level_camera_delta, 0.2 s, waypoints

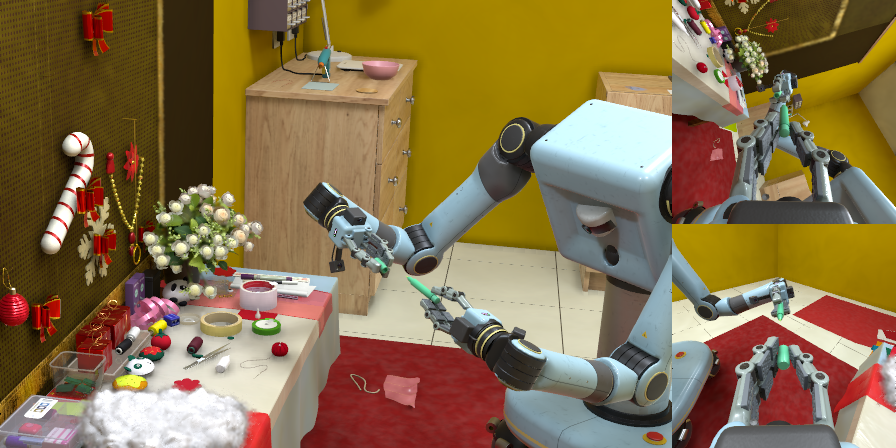R 113 655 1840, 49 29 -82, -84 -8 -54, 13. L 204 666 1715, -53 -16 83, 32 -95 2, 14. Camera 883, 1 30 95, 100 -4 0

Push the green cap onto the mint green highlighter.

R519493482492497494487 L500500500500500500486
